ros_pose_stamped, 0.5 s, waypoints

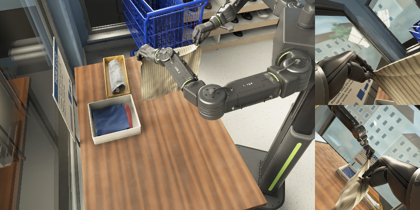R 475 -86 1165, 34 36 -87, 60 62 50, 0, tips 12 31 105, 18 41 105, 2 38 106, -11 38 102, -23 40 92. L 691 93 1166, 52 -24 -82, -74 35 -57, 0, tips 11 -32 105, 20 -40 105, 2 -40 106, -11 -38 102, -24 -40 92. Base. Camera 291 997 1906, 24 -63 -74, -95 -32 -3
right_pose: {position: {x: 0.4750, y: -0.0855, z: 1.1647}, orientation: {x: 0.363, y: 0.895, z: 0.240, w: 0.095}}
right_gripper: {position: 0.0000}
right_thumb: {thumb_x: 0.0124, thumb_y: 0.0314, thumb_z: 0.1051}
right_index: {index_x: 0.0175, index_y: 0.0410, index_z: 0.1051}
right_middle: {middle_x: 0.0021, middle_y: 0.0384, middle_z: 0.1055}
right_ring: {ring_x: -0.0108, ring_y: 0.0380, ring_z: 0.1023}
right_little: {little_x: -0.0230, little_y: 0.0397, little_z: 0.0917}
left_pose: {position: {x: 0.6907, y: 0.0933, z: 1.1663}, orientation: {x: -0.514, y: 0.804, z: -0.251, w: 0.162}}
left_gripper: {position: 0.0000}
left_thumb: {thumb_x: 0.0111, thumb_y: -0.0319, thumb_z: 0.1045}
left_index: {index_x: 0.0197, index_y: -0.0396, index_z: 0.1047}
left_middle: {middle_x: 0.0017, middle_y: -0.0398, middle_z: 0.1060}
left_ring: {ring_x: -0.0107, ring_y: -0.0382, ring_z: 0.1022}
left_little: {little_x: -0.0236, little_y: -0.0399, little_z: 0.0919}
base: {forward: 0.0000, left: 0.0000, turn_left: 0.000}

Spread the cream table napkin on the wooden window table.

right_pose: {position: {x: 0.4727, y: -0.0848, z: 1.1660}, orientation: {x: 0.363, y: 0.895, z: 0.240, w: 0.097}}
right_thumb: {thumb_x: 0.0146, thumb_y: 0.0538, thumb_z: 0.0959}
right_index: {index_x: 0.0160, index_y: 0.0271, index_z: 0.0985}
right_middle: {middle_x: 0.0038, middle_y: 0.0317, middle_z: 0.1019}
right_little: {little_x: -0.0230, little_y: 0.0396, little_z: 0.0917}
left_pose: {position: {x: 0.6883, y: 0.0942, z: 1.1678}, orientation: {x: -0.513, y: 0.804, z: -0.252, w: 0.163}}
left_thumb: {thumb_x: 0.0146, thumb_y: -0.0514, thumb_z: 0.0967}
left_index: {index_x: 0.0166, index_y: -0.0306, index_z: 0.1004}
left_middle: {middle_x: 0.0041, middle_y: -0.0319, middle_z: 0.1021}
left_ring: {ring_x: -0.0106, ring_y: -0.0379, ring_z: 0.1022}
left_little: {little_x: -0.0235, little_y: -0.0399, little_z: 0.0919}
base: {forward: 0.0354, left: -0.0389, turn_left: -0.124}
